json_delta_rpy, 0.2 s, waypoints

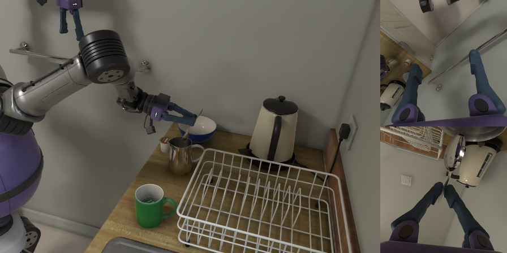R 484 -505 200, 49 -84 -22, 87 50 0, 5. L 376 -21 379, 0 0 -100, 0 100 0, 100. Camera -187 -1092 698, 65 57 -51, 68 -73 6

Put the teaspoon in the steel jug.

{"right": {"position": {"x": -3.2, "y": 6.9, "z": -27.7}, "rotation": {"roll": 0.0, "pitch": 0.1, "yaw": 0.1}, "grip": 0.00}, "left": {"position": {"x": 0.4, "y": -0.1, "z": -0.2}}}
